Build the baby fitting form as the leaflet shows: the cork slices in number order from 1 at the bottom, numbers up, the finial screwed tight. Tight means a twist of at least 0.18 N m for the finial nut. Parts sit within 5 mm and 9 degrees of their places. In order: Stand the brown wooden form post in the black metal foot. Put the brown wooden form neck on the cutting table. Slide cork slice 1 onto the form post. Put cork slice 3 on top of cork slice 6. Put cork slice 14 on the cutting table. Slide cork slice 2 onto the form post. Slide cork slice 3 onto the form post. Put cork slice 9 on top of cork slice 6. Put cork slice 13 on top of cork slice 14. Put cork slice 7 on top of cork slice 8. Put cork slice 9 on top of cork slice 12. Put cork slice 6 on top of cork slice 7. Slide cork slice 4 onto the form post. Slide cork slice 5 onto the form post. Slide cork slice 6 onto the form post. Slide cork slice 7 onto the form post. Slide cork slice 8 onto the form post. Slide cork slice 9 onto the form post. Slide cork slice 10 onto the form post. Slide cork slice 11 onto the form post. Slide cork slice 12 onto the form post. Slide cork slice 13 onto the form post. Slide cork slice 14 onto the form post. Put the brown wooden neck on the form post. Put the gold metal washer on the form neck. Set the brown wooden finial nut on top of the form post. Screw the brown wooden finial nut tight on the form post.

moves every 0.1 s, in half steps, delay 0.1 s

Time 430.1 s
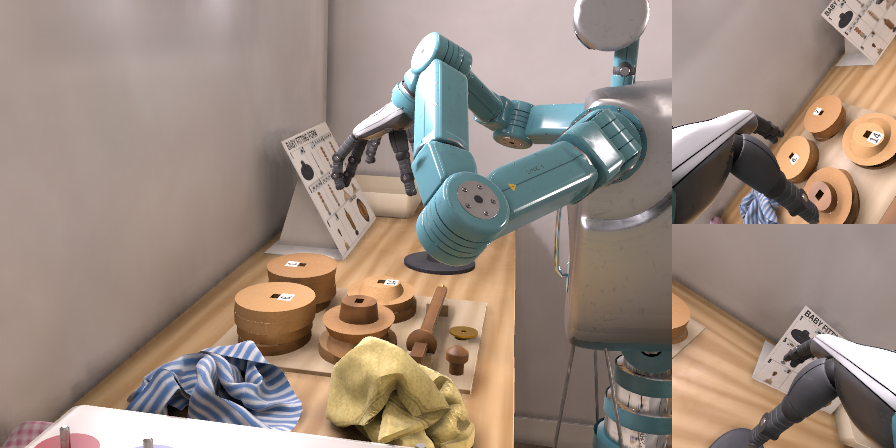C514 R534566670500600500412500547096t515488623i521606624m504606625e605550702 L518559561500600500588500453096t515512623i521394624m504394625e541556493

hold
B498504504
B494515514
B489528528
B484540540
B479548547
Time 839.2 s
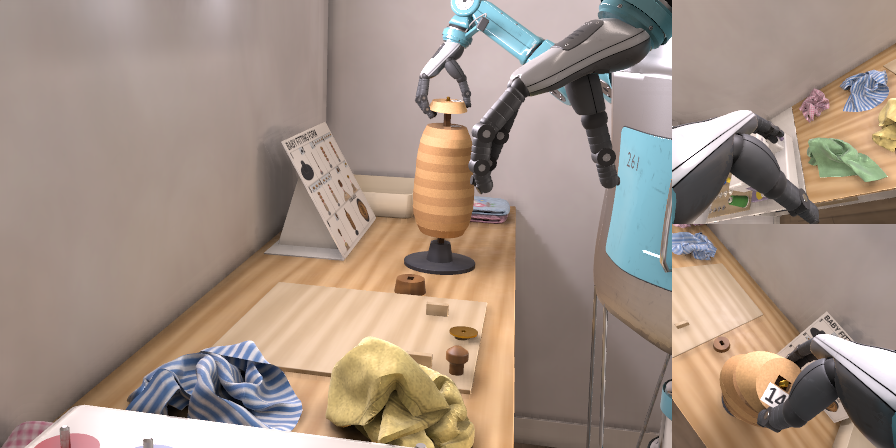C514 R562539682531595490405531498062t515506625i520587625m505579624e617519649 L547530424500600500599500513096t515512623i521394624m504394625e612524383

R502520501
R500514500
R500508500
hold
Ri501486500m499499500
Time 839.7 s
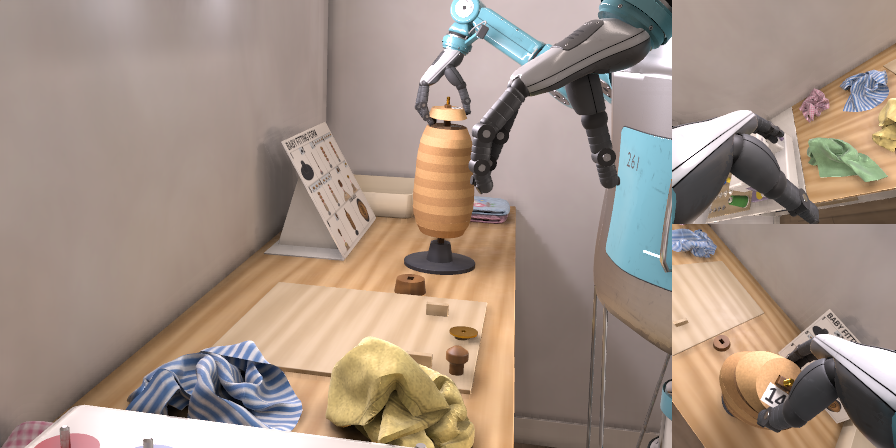C514 R562543682531595490405531498062t515506625i520586625m505579624e618521649 L547530424500600500599500513096t515512623i521394624m504394625e612524383

hold
Rt501516499i500489500
R500504500t500505500i499496500m501500500
R500506500t500499500i499500500
R500510500t500499500i499502500m501502500
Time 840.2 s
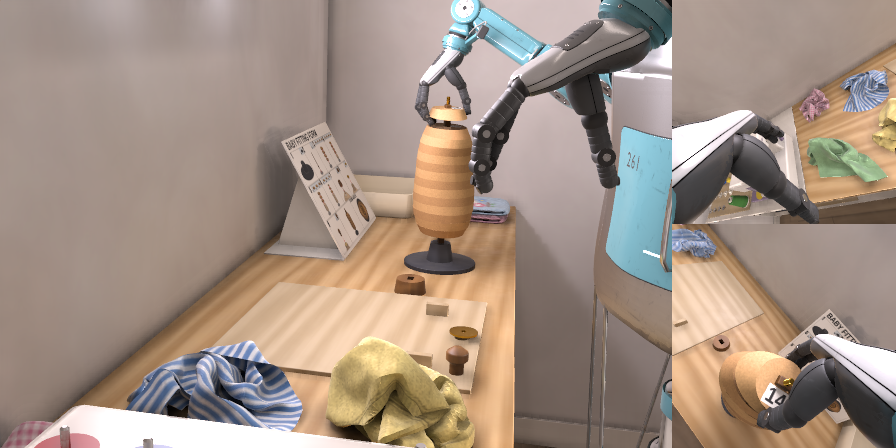C514 R562543682530595490405530498063t515505624i520586625m505579624e619521649 L548530423500600500599500513096t515512623i521394624m504394625e612524383

R501512503t500499500i500503500m500503500
Rt500499500i500505500m500503500
R504512502t501496500i500509500m500508500
Rt501490500i501515500m500516501
Rt501486499i501521499m499520501
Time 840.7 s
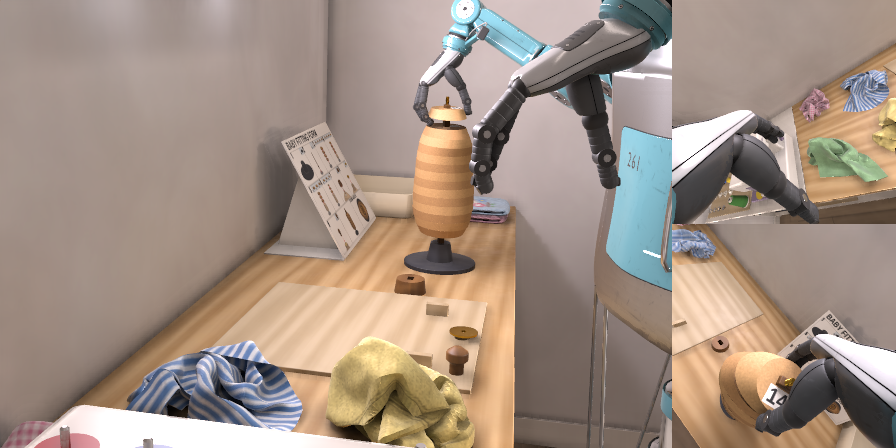C514 R562543682529595491404529498071t515500624i520587625m505585624e619521649 L548530423500600500599500513096t515512623i521394624m504394625e612524383

R503512503500500496500t500491499i502520498m499520501
Rm499519500
Ri501503499m499519500
Rt500499499i500499500m499522499
R501510503t500492496i500503497m498528495
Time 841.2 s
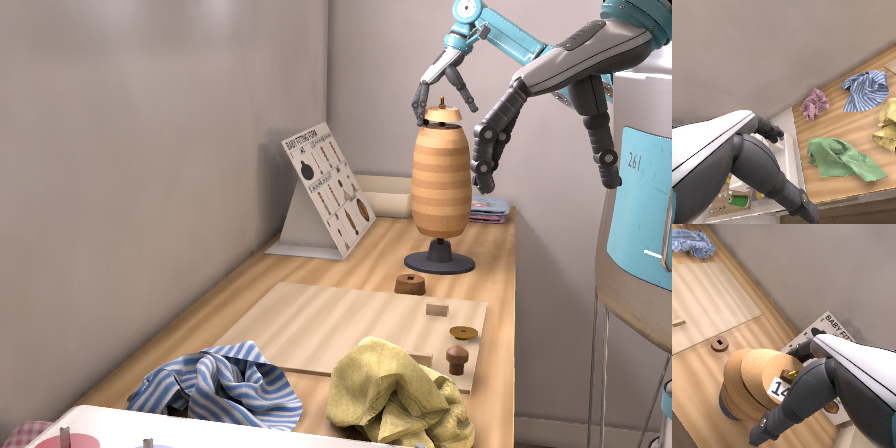C514 R562542682528595491404528498096t515489623i522609623m505595624e619521649 L548530423500600500599500513096t515512623i521394624m504394625e612524383

R501506503t500489494i500508495m498532492
R501506503m499531491
R499498502i500504498m500509495
Rt502498499m501493501
R501494498t500499500m501488504
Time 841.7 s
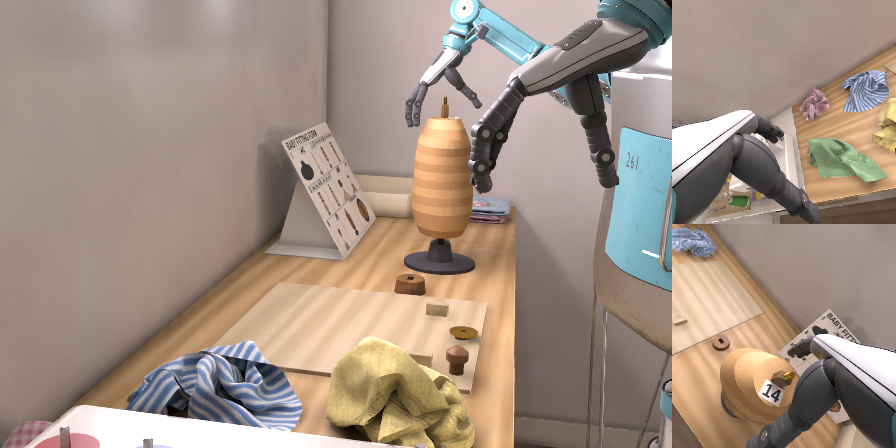C514 R562542682531595491405530498096t516479618i522616618m503627617e618521649 L547530424500600500599500513096t515512623i521394624m504394625e612524383

Rt501500500m501491503
Rt501500500
hold
hold
hold
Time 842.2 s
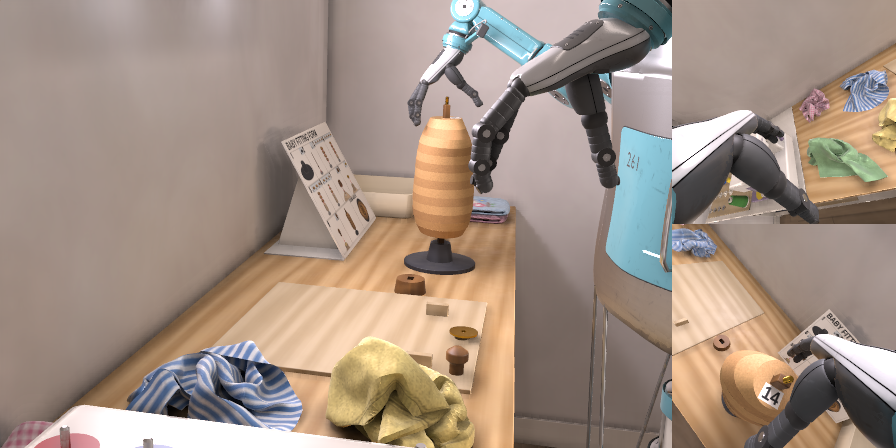C514 R562542682531595491405531498096t517479618i522615619m504616620e618520649 L548530424500600500599500513096t515512623i521394624m504394625e612524383

hold
hold
hold
R501470487
R500444470
R502454435
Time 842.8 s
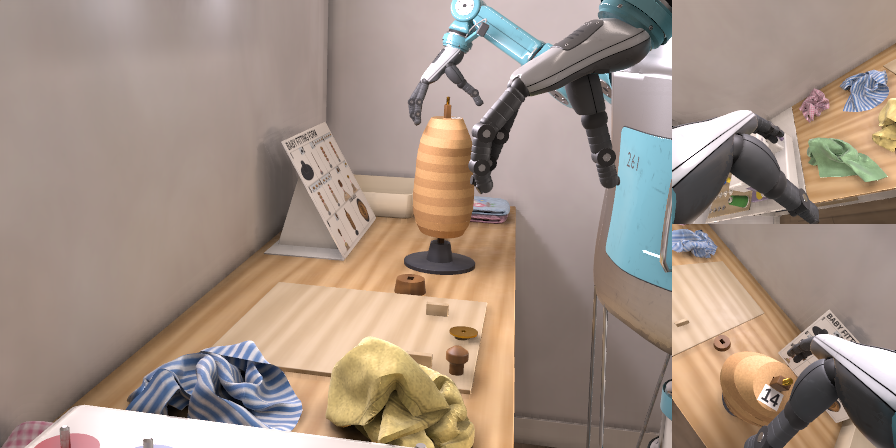C514 R563540681531595490405531498096t518478618i522615619m504616620e618520649 L547530424500600500599500513096t515512623i521394624m504394625e612524383

R504486408e533528495
R499524403501504503500e545540492
R490556415501506507500e550546487
R481582435500506509500
R477596453502508510500
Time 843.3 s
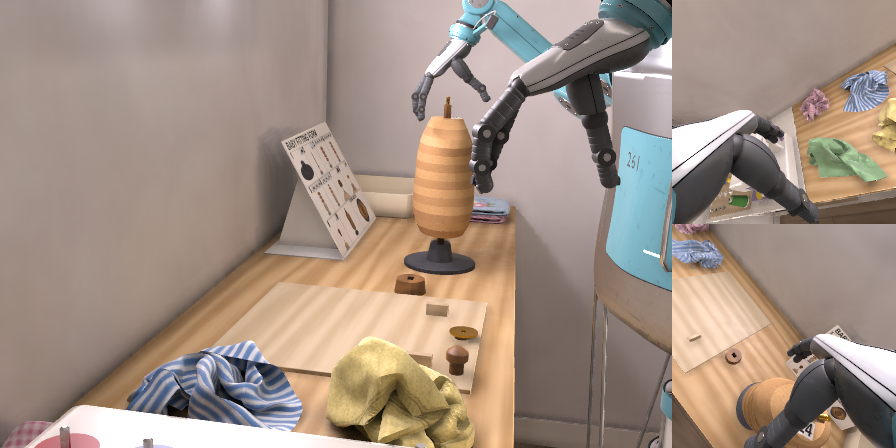C514 R562539660528596492404528501096t518478618i522615619m504616620e626527647 L548530424500600500599500513096t515512623i521394624m504394625e612524383

R474602460501508512500
R473602462503508512500
R472604464503508512500e536536479
R474604464503508512500
R475604463503508512500
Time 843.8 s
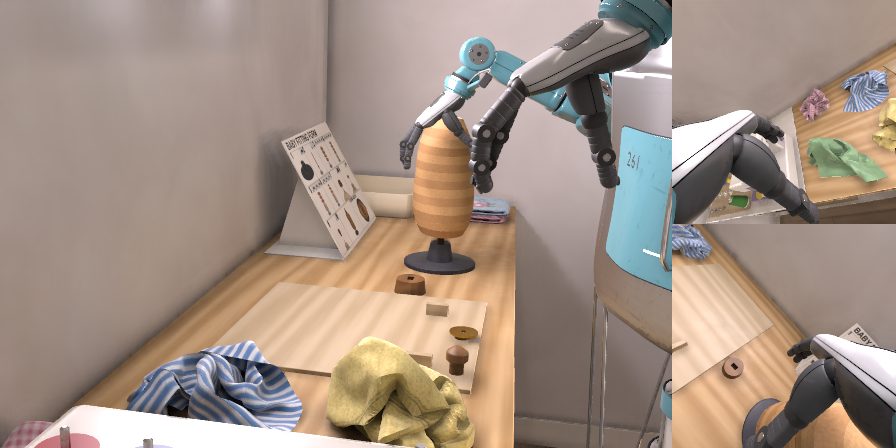C514 R555565649519598494402519509096t518478618i522615619m504616620e635539642 L548530424500600500599500513096t515512623i521394624m504394625e612524383

R473604462505510513500
R473604462505510513500
R472604464505508513500
R472604464505508513500
R474602464506508511500
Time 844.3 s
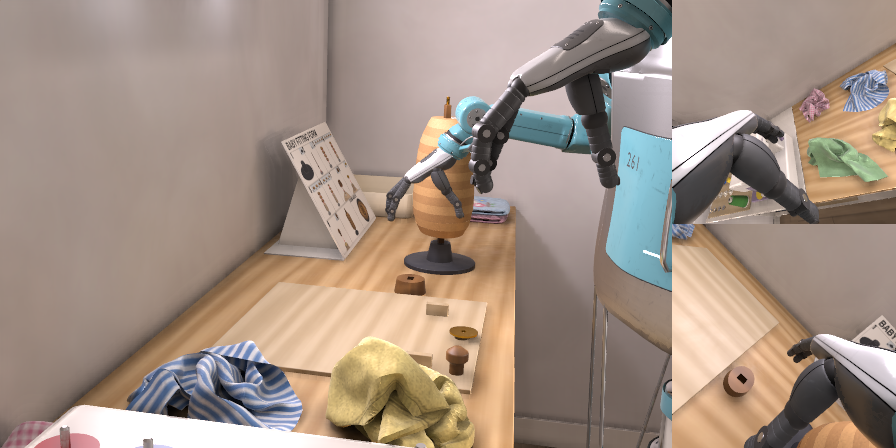C514 R547592639508600497402509517096t518478618i522615619m504616620e639548636 L548530424500600500599500513096t515512623i521394624m504394625e612524383

R478590466504506511500
R482574472503506508500
R489544484502504505500
R498516495
hold
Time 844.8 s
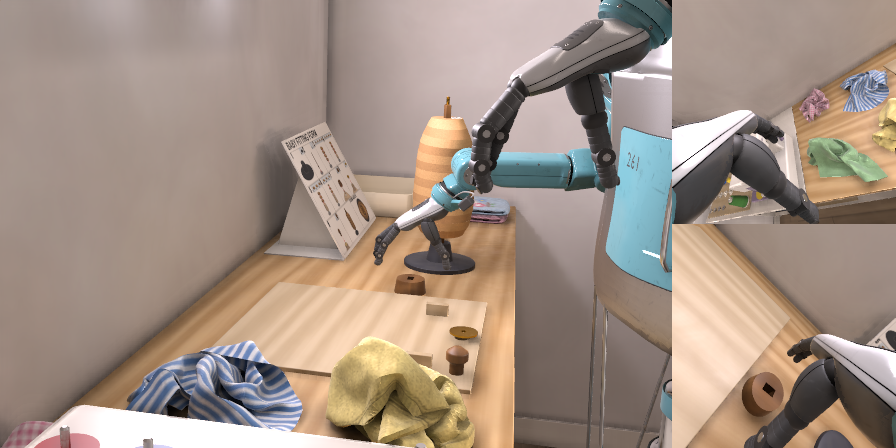C514 R541613632501600500403501523096t518478618i522615619m504616620e637560628 L547530424500600500599500513096t515512623i521394624m504394625e612524383

hold
R497520501t498502501i500496502m500497502
R497540501t498507504i500491505m500491505
R499542502t498511506i500488506m500488505
R500534500i500489505m500488503
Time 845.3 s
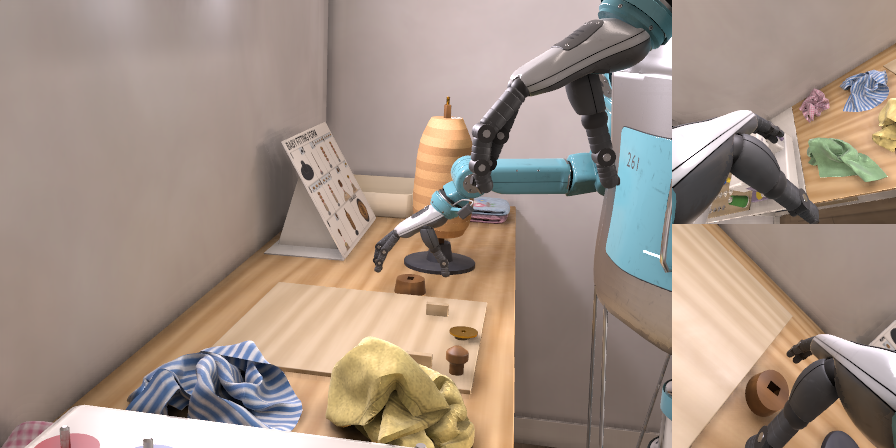C514 R541617632500600500403500523096t516480619i522612621m504613622e637561627 L547530424500600500599500513096t515512623i521394624m504394625e612524383

R501520498t500510503i499489502m500488501
R500506500t500512502i500492501m500494500
Rt500509501i500495500m500494500
Rt500504500i500497500
Rm500499500
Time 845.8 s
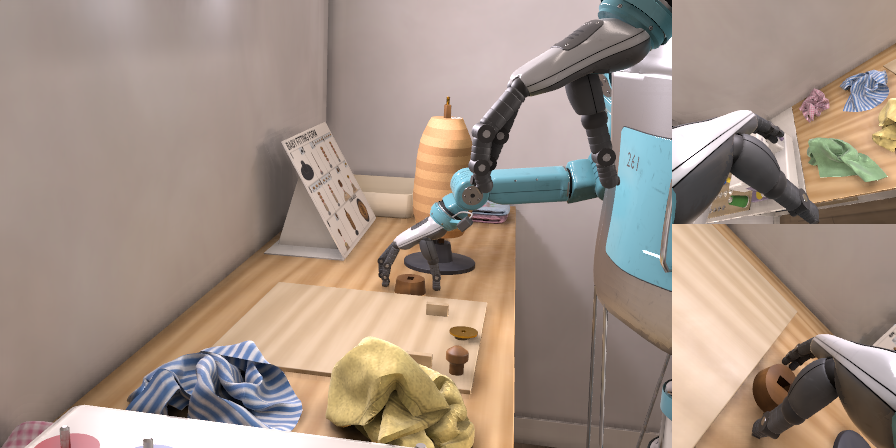C514 R541622632500600500403500523085t515497625i521597625m504598625e637563626 L547530424500600500599500513096t515512623i521394624m504394625e612524383

Rt500505500i500495500m500498500
Rt500505500m500495500
Rt500505500i500495500
Rt500505500i500495500m500495500
Rt500505500i500495500m500495500
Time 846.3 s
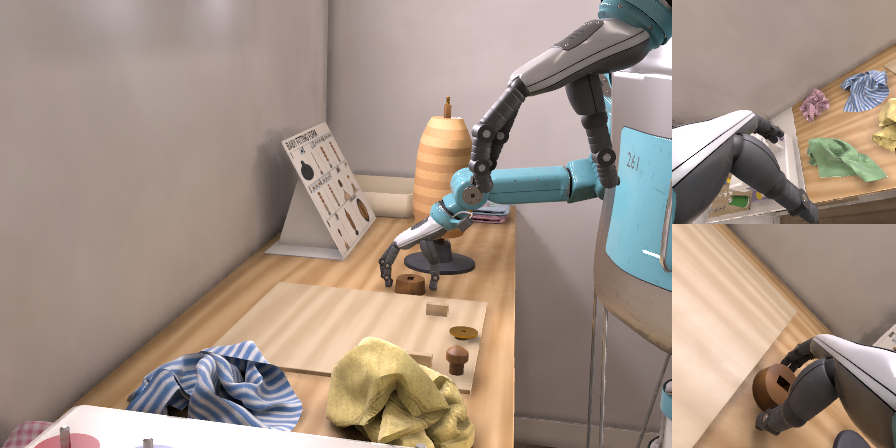C514 R541622632500600500403500523073t516503624i521590625m504591625e637563626 L547530424500600500599500513096t515512623i521394624m504394625e612524383

Ri500495500m500495500
Rt500504500i500495500m500495500
Rt500504500i500495500m500495500
Rt500504500i500495500m500495500
Rt500504500i500495500m500495500
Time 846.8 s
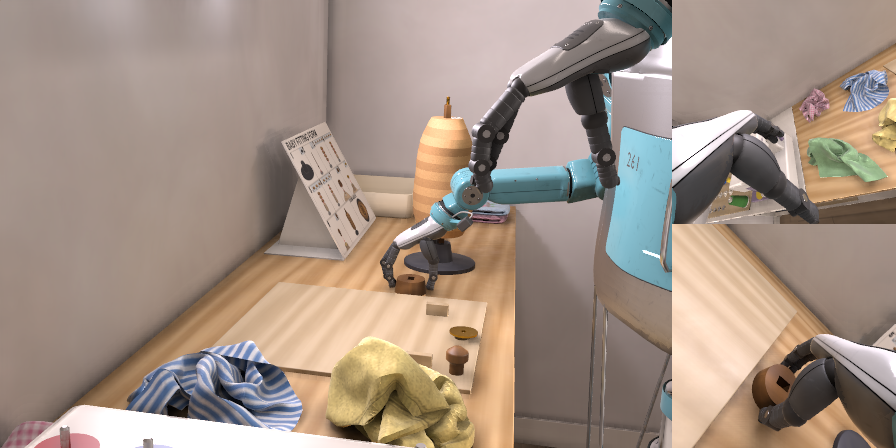C514 R541622632500600500403500523059t516509624i521583625m504584625e637563626 L547530424500600500599500513096t515512623i521394624m504394625e612524383

Rt499500500i500499500m500495500
Rm500495500
Ri500501500m500495500
Rt501507500i500496500m500499500
Rt501515499i500491499m500498499
Rt501522498i500487499m500496499
Rt501520498m500495499
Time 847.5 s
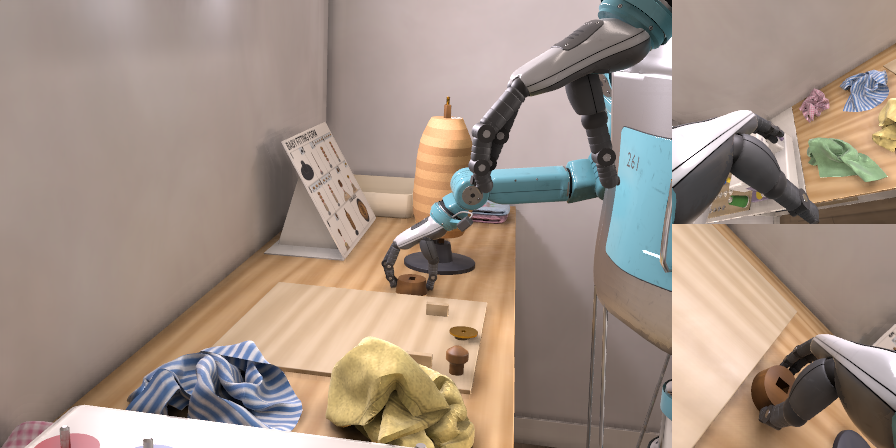C514 R541622632500600500403500523055t515510625i521580625m504579625e637563626 L547530424500600500599500513096t515512623i521394624m504394625e612524383

Rt501520497i499487498m500493498
R500498500m500493499
R500494500
R500486500
R500476500
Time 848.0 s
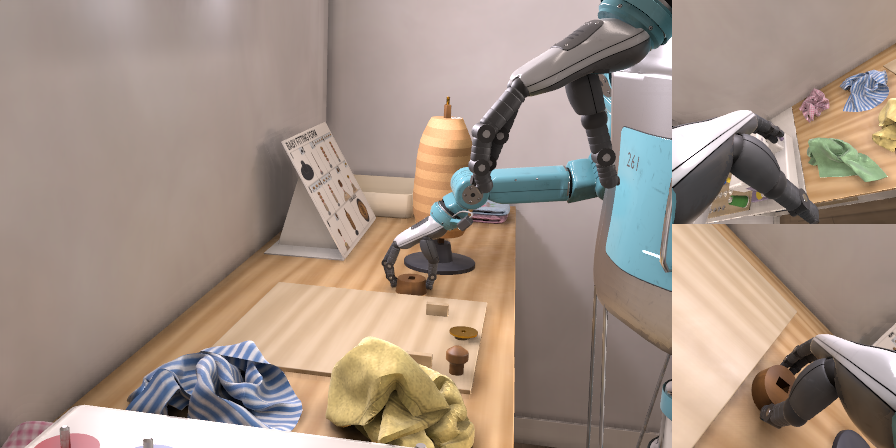C514 R541621632500600500403500523053t515511624i521580625m504579625e637563626 L547530424500600500599500513096t515512623i521394624m504394625e612524383

R497454501501498498500
R496430505500496496500
R491408509500494491500
R489398515498490484500
R488396521499488482500
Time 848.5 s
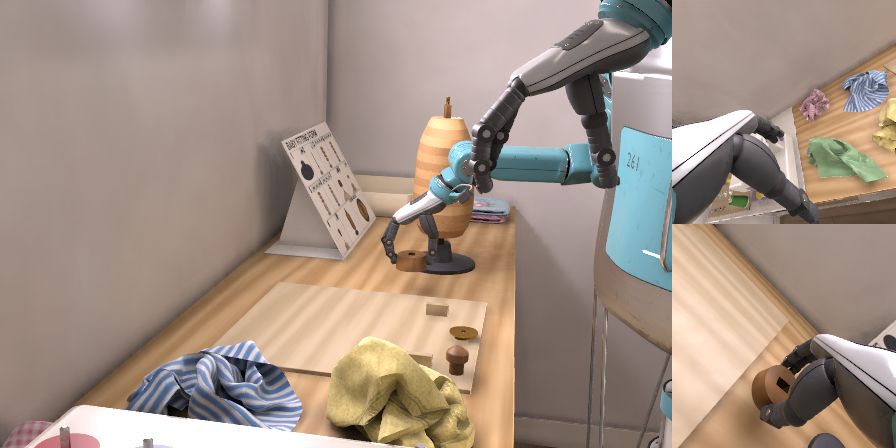C514 R541606633503600500402503521053t515511624i521580625m504579625e635556632 L548530424500600500599500513096t515512623i521394624m504394625e612524383

R489396524499488482500
R495394526499490487500
R499394528499490488500
R505398533498490490500
R508400536498490495500
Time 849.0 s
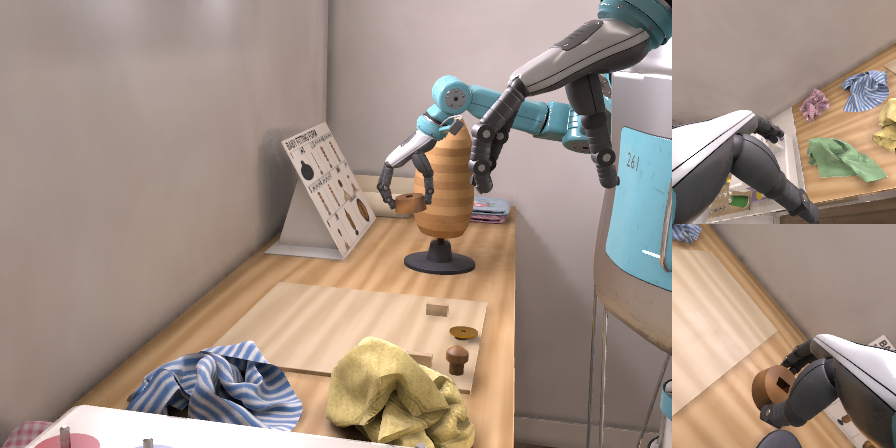C514 R539578639517599501402517510053t515511624i521580625m504579625e625542642 L547530424500600500599500513096t515512623i521394624m504394625e612524383

R513400539499492497500
R517402540500492500500
R523404543498492504500
R526406544499492506500
R531408549499494508500
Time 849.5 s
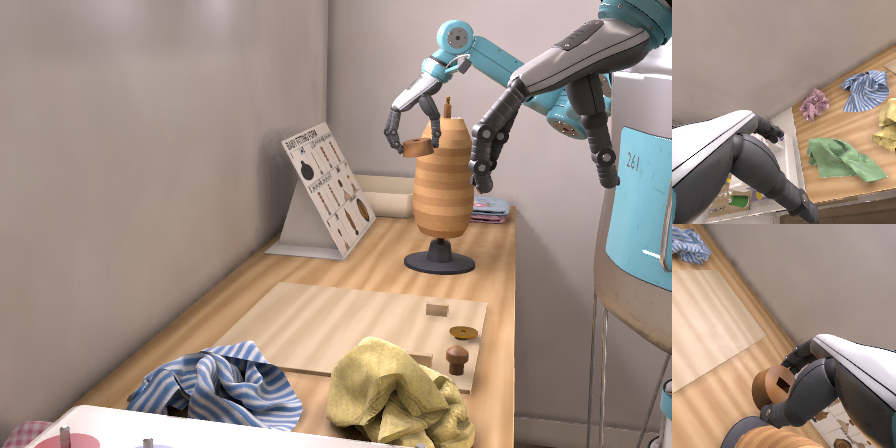C514 R543552650517598501402517502053t515511624i521580625m504579625e620535645 L547530424500600500599500513096t515512623i521394624m504394625e612524383

R536412551500494511500e495478507
R540414553500496515500
R545422557499496517500e499478506
R545440570501496513500e504476506
R546462579500498509500e504474506
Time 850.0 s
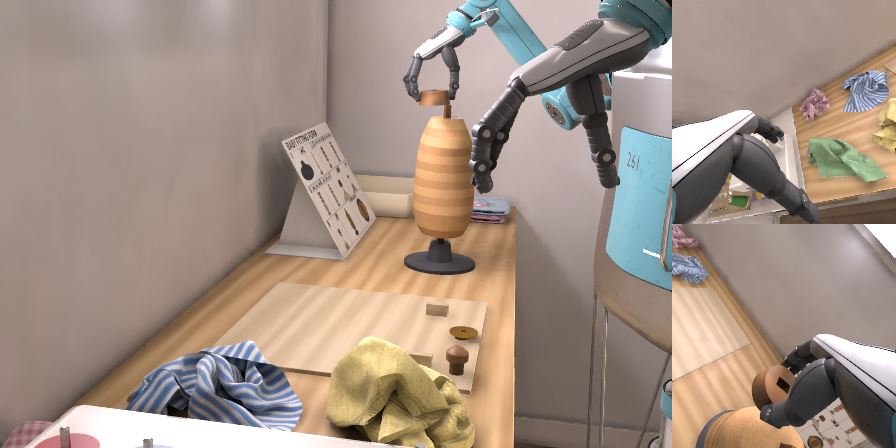C514 R553529664505600500400505496053t515511624i521580625m504579625e619530647 L547530424500600500599500513096t515512623i521394624m504394625e612524383

R539484579500500504500
R531498568
R517504540
R504502515
hold
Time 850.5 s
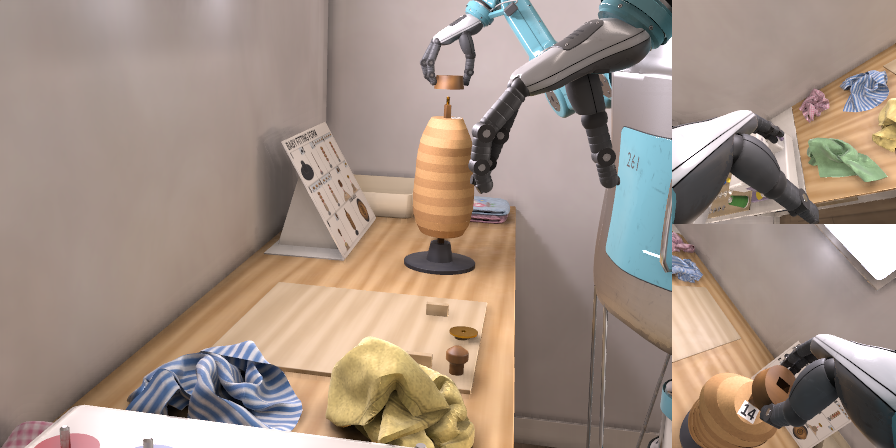C514 R562524681500600499400500495053t515511624i521580625m504579625e618525648 L547530424500600500599500513096t515512623i521394624m504394625e612524383

hold
R500512500504500502500
R501524498
R501528498502500501500
R501528498
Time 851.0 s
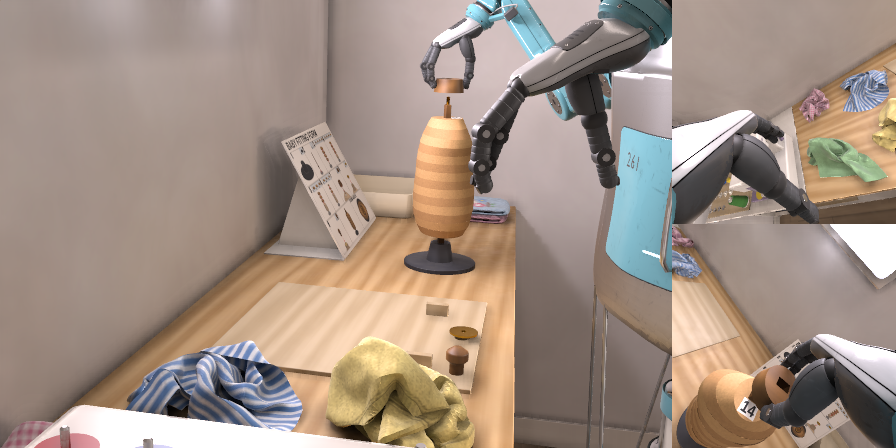C514 R562526681500600502400500495053t515511624i521580625m504579625e620527648 L547530424500600500599500513096t515512623i521394624m504394625e612524383

R500526500
R500524500
R500522500
R500520500
R500520500
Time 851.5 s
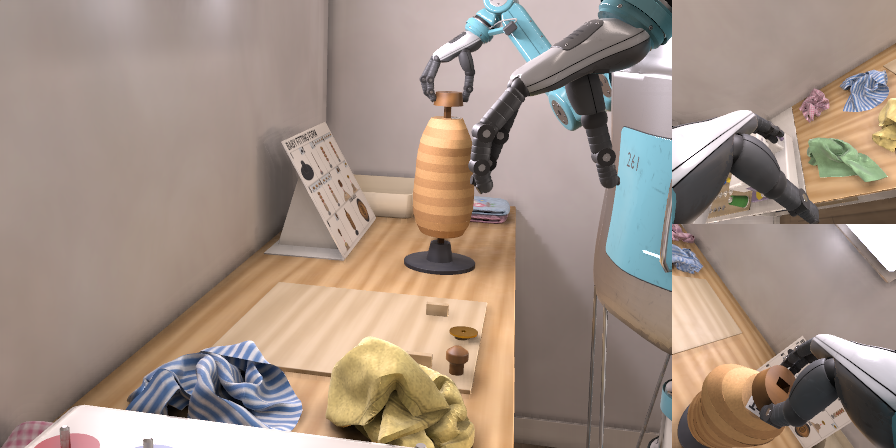C514 R562533681500600502400500495053t515511624i521580625m504579625e622532646 L547530424500600500599500513096t515512623i521394624m504394625e612524383

R500522500
R500522500
R500520500
R500514500
hold
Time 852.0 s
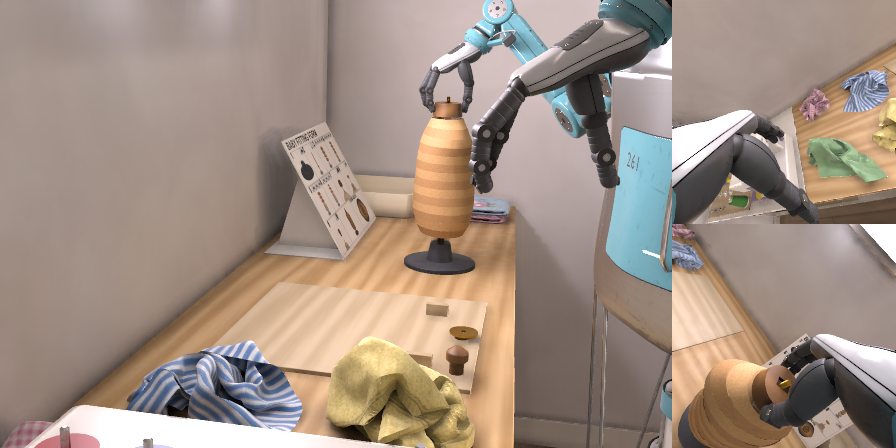C514 R562539681500600502400500495053t515511624i521580625m504579625e624535645 L547530424500600500599500513096t515512623i521394624m504394625e612524383

R500500500
hold
Rt501515499i500490499m500495499
Rt500505500i500497500m500498500
Rt500499500i500501500m500501500
Rt500499500i500502500m500502500
Rt500499500i500502500m500502500
Rt500498500i500502500m500503500
Rt500495500i500505500m500507500
Rt500490500i500510500m500512500
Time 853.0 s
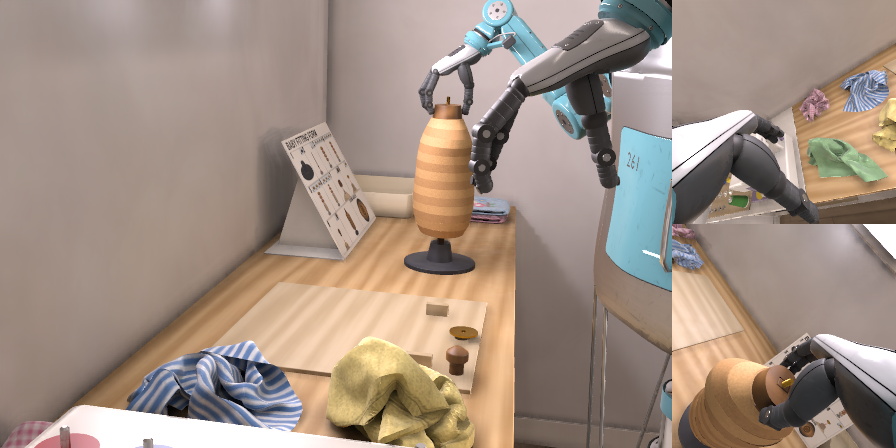C514 R562539681500600502400500495059t515508624i521583625m504582625e624535645 L547530424500600500599500513096t515512623i521394624m504394625e612524383

Ri500511500m500511500
hold
hold
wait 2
R500498500
R501494498
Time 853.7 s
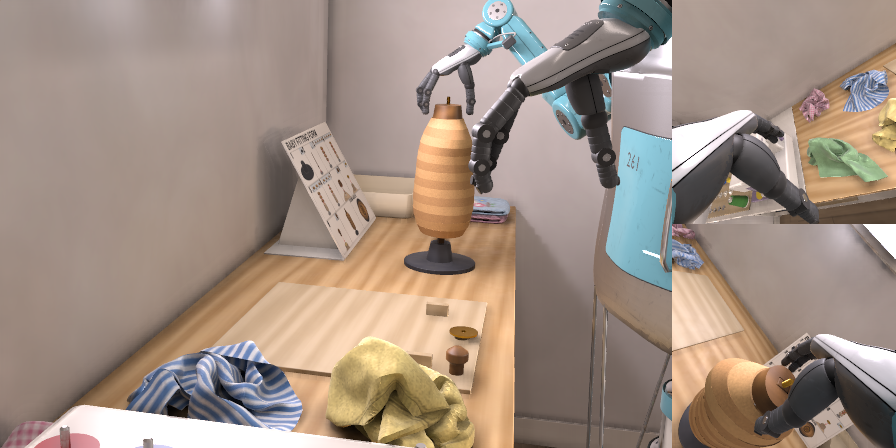C514 R562539681500600502400500495081t515499624i521594625m504594625e624535645 L547530424500600500599500513096t515512623i521394624m504394625e612524383

R502470486e505486504
R502448466e512474508
R503458434e530486500
R505484404500498500500e552500492
R506512393499490497500e550514487
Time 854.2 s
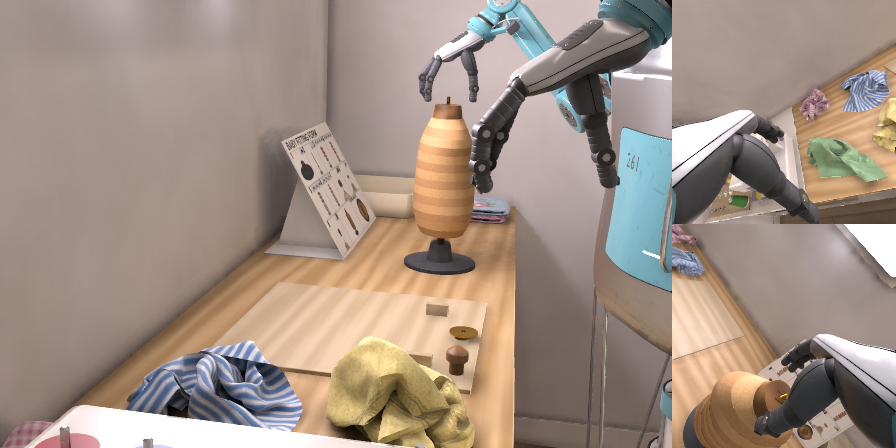C514 R562531674500600502400500495081t515499624i521594625m504594625e627532646 L547530424500600500599500513096t515512623i521394624m504394625e611524383

R503534394497482497500e533526484
R497554403495474496500e525532483
R496568411493468495500
R496574415492464494500
R494576414493464495500
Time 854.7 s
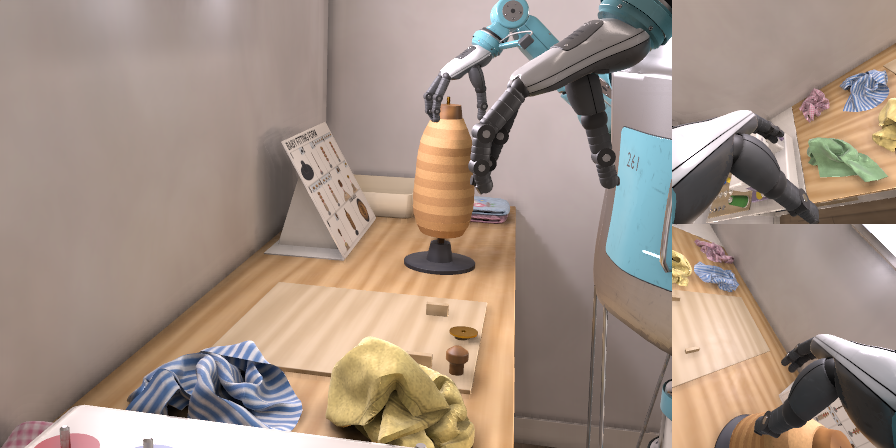C514 R563541647503600501403503477081t515499624i521594625m504594625e637538642 L547530424500600500599500513096t515512623i521394624m504394625e612524383

R495576412493466495500
R495574412493468495500
R494574414495470498500
R494574414496472500500
R494576414496472500500e509516489
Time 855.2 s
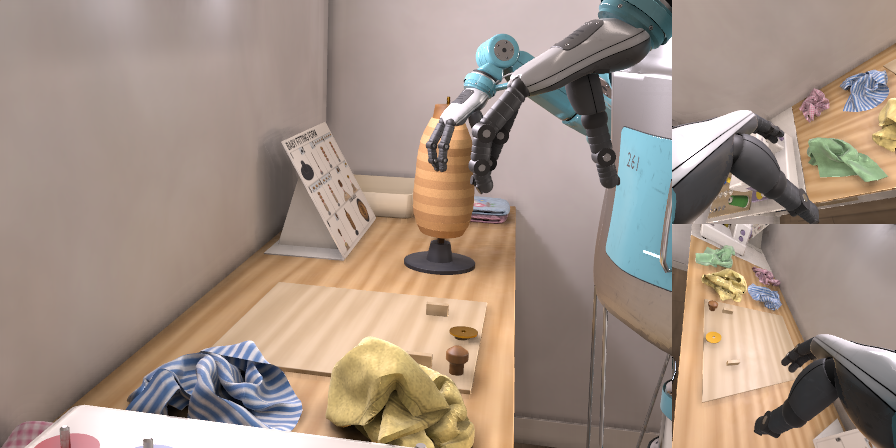C514 R562561624508600498414506449081t515499624i521594625m504594625e640545638 L547530424500600500599500513096t515512623i521394624m504394625e612524383

R494574414496474500500
R494574414496476500500
R494574414495476502500
R494574414496478505500
R494574414498480505500
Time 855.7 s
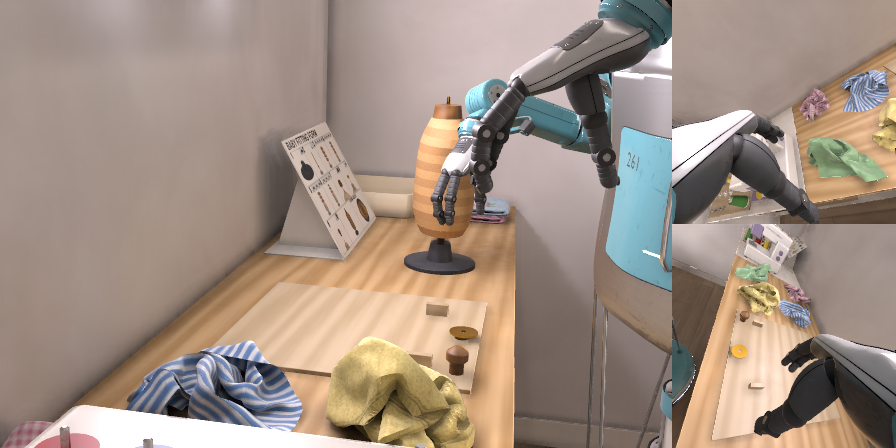C514 R561581601509600497429504430081t515499624i521594625m504594625e639549636 L547530424500600500599500513096t515512623i521394624m504394625e612524383

R494574414499482506500
R494576414499484506500
R494576414500486509500
R493574418501488512500
R493564427502492510500
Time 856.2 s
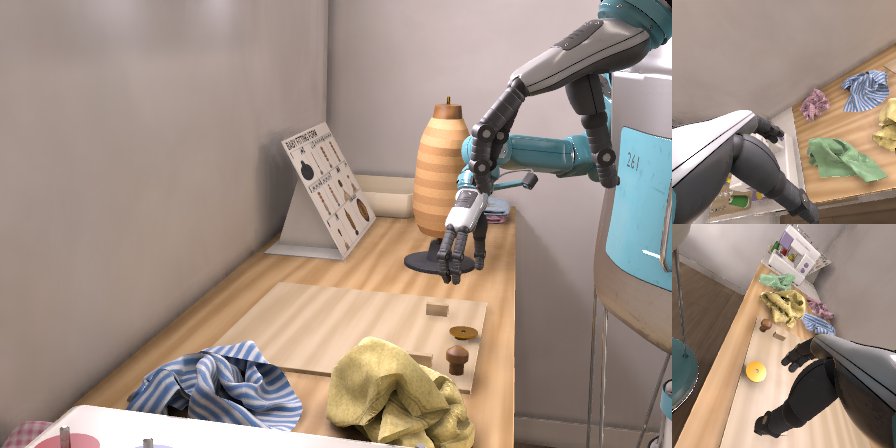C514 R559601578505600498440501420081t515499624i521594625m504594625e633556633 L547530424500600500599500513096t515512623i521394624m504394625e612524383

R494552438501494507500
R497530463499496506500e499532469
Re505514485
R500502500
hold
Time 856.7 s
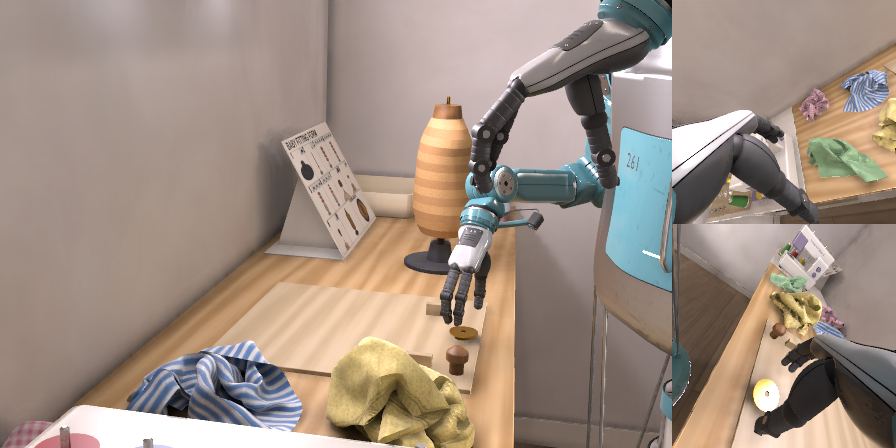C514 R558612565499600499445498417081t515499624i521594625m504594625e630565625 L547530424500600500599500513096t515512623i521394624m504394625e611524383

R500502500t500503500i500498500m500497500
R500510500t500508500i500492500m500492500
R498522499t500506500i500498500m500497500
R498526499t500506500i500497500m500499499
R498522499t500501500i500498500m500498500
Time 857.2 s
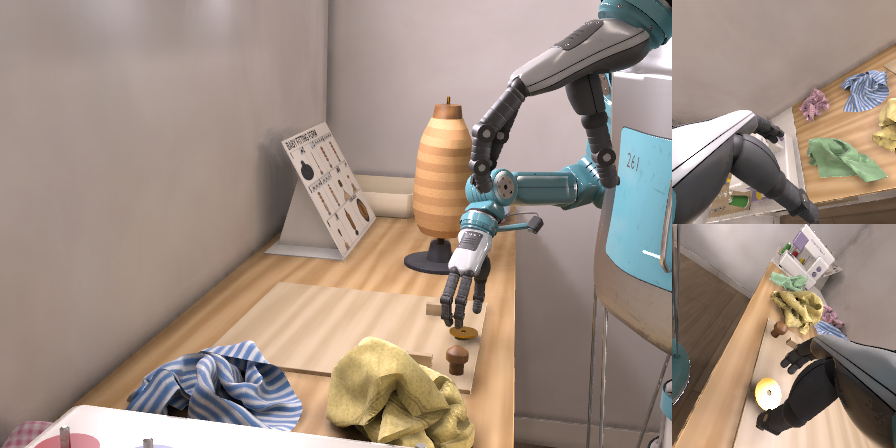C514 R558614565499600498445498417070t515504624i521589626m504589626e631566624 L548530424500600500599500513096t515512623i521394624m504394625e611524383

R500520500t500504500i500496500m500495500
R500518500t500504500i500495500
R500518500t500504500i500495500m500495500
R500516500t500504500i500497500m500498500
R500510500t501511499i500493499m500496499
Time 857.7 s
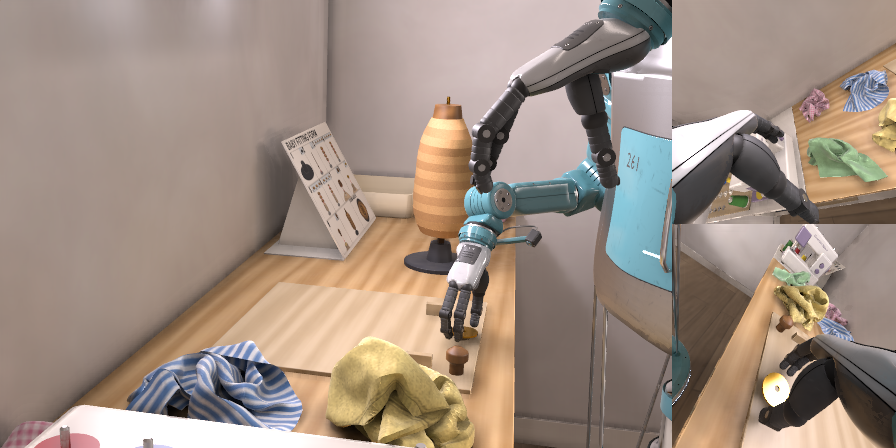C514 R558620565499600498445498417061t515509624i521585625m504585625e631567623 L547530424500600500599500513096t515512623i521394624m504394625e611524383

Rt500501500i500499500m500499500
hold
hold
Rt500502500i500497500m500497500
Rt500504500i500495500m500495500
Ri500495500m500495500
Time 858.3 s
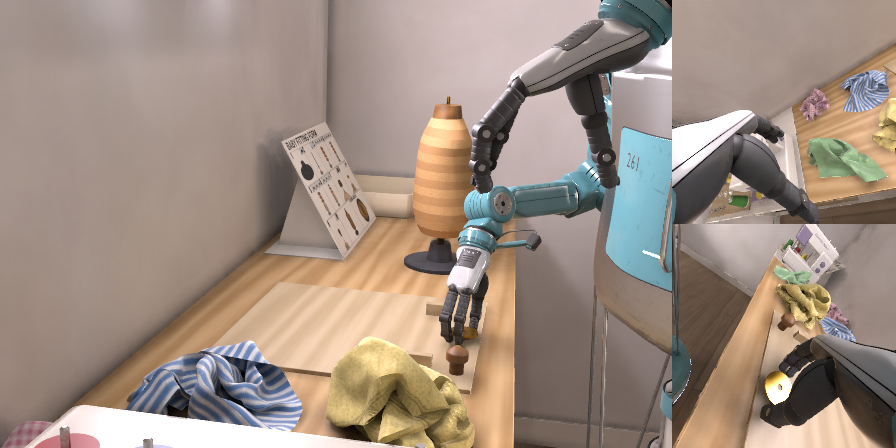C514 R558621565499600498445498417055t515512624i521582625m504582625e631567623 L547530424500600500599500513096t515512623i521394624m504394625e611524383

Rt500504500i500495500m500495500
Rt500504500i500496500m500496500
Rt500504500m500497500
Rt500502500m500499500
Rt500505499i500497499
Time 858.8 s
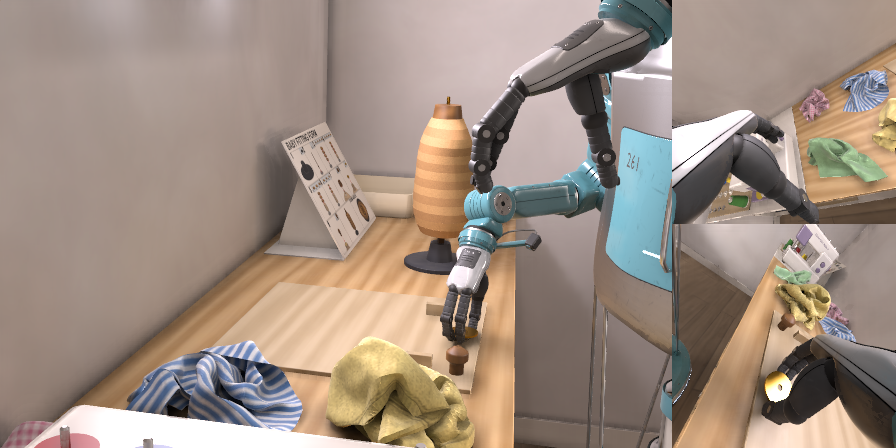C514 R558621565499600498445498417044t515516625i521575626m504575625e631567623 L548530424500600500599500513096t515512623i521394624m504394625e611524383

hold
Rt500506499i500496499m500498499
hold
hold
R500496500m500498500
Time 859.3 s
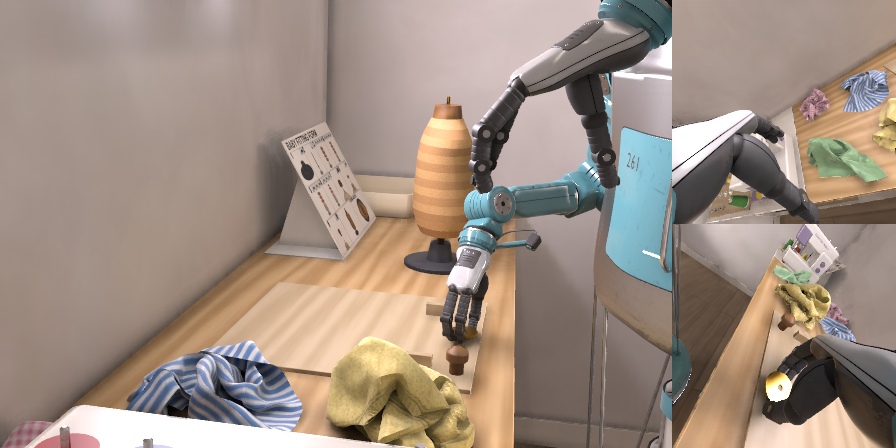C514 R558621565499600498445498417043t515517624i521575625m504575625e631567623 L547530424500600500599500513096t515512623i521394624m504394625e611524383

R500492500
hold
hold
hold
R498496499
R496492500
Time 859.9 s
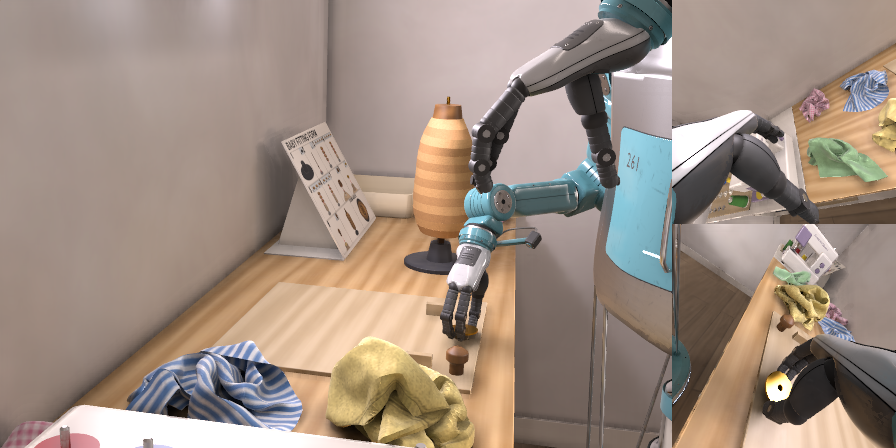C514 R558620565499600498445498417043t515517624i521575625m504575625e631567623 L547530424500600500599500513096t515512623i521394624m504394625e611524383

R490486502
R485482504
R473480506
R464480508
R454478510
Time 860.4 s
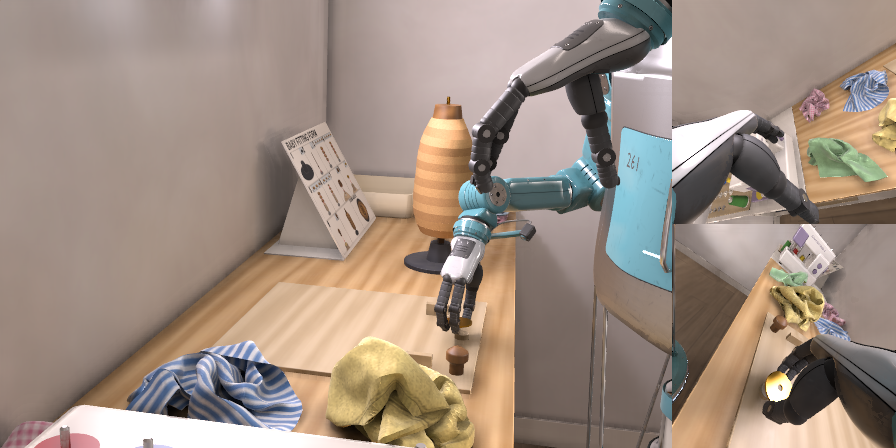C514 R554616566499600498445498417043t515517624i521575625m504575625e628567624 L548530424500600500599500513096t515512623i521394624m504394625e611524383

R446474513
R441466520500502500500
R443458530500504500500e454494506
R463446545500510500500
R484434561502516501500
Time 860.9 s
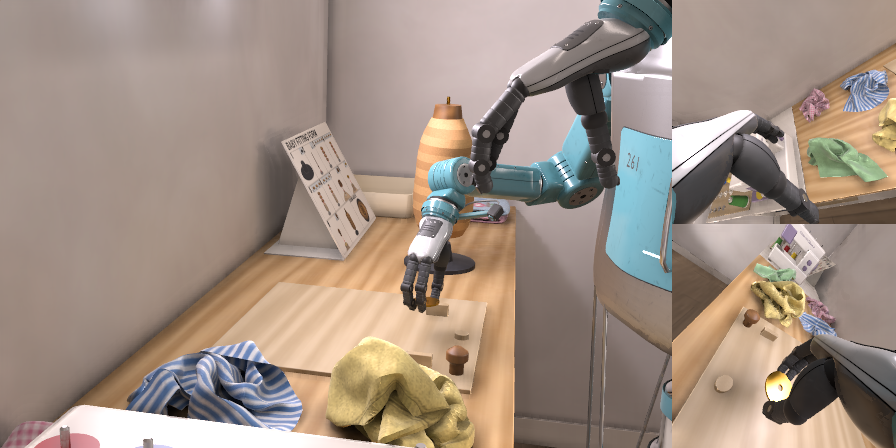C514 R540608571499600498443498418043t515517624i521575625m504575625e615566626 L547530424500600500599500513096t515512623i521394624m504394625e611524383

R505428572502520501500
R518428578500520500500
R522428580500520500500t502505500e546466525
R522426580500522500500e544476513
R523426580500524500500e541482507
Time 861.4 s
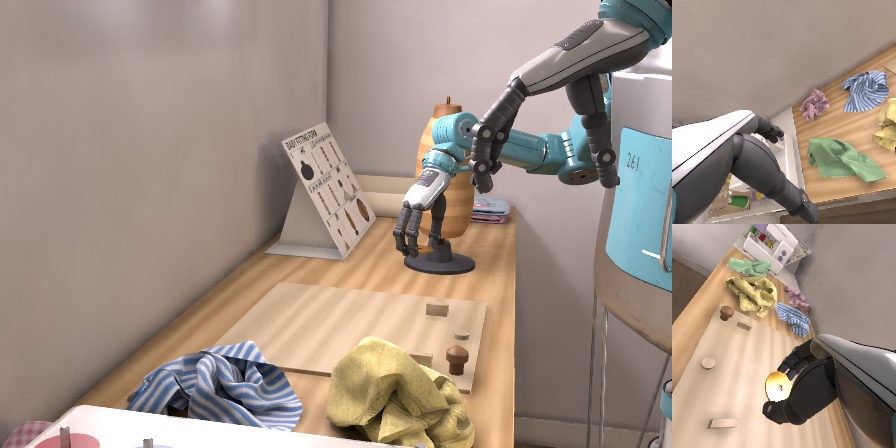C514 R541589590498600499430498428043t515517624i521575625m504575625e622556634 L547530424500600500599500513096t515512623i521394624m504394625e612524383

R523426580501522498500e532486506
R523426582501522498500
R523426582501522498500
R523428582500522500500t499505499
R521428581502522501500
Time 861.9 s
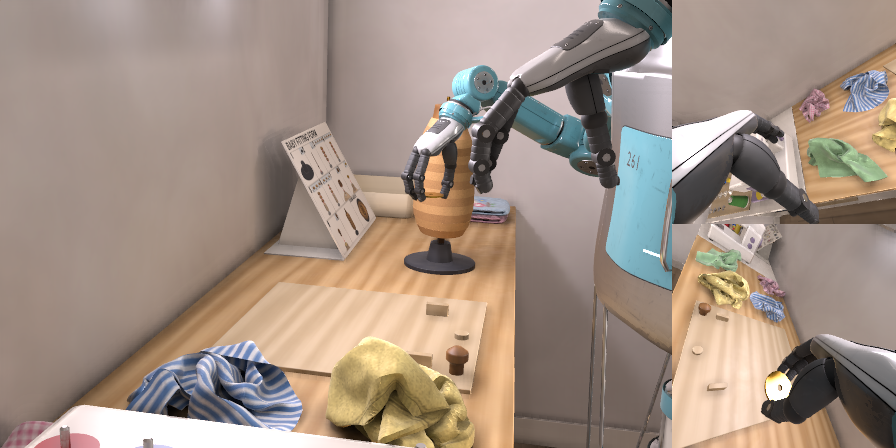C514 R547569611498600499417498444043t516517624i521575625m504575625e630552636 L547530424500600500599500513096t515512623i521394624m504394625e612524383

R521426581503522499500
R523426582501522498500
R523426582500524500500
R523426582500524500500
R523426582501522498500e493454525
